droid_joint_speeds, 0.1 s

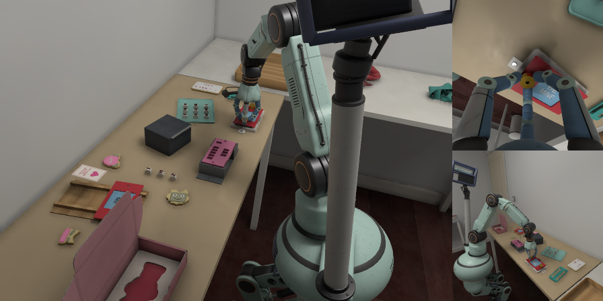R joints 55 21 103 12 50 20, 262 -392 891, 0 0 -100, 13 -99 0, 21, tips 0 -19 147, 17 9 146, -15 9 146. Torso joints 178. Base. Camera 16 793 1595, 21 -79 -58, -95 -30 7

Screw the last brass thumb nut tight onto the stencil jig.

[0.00, 0.00, 0.02, 0.04, 0.01, 2.24, 0.96, 0.000, 0.000, 0.000, 0.000, 0.000, 0.000, 0.000, 0.000, 0.000, 0.000, 0.000, 0.000, 0.00]
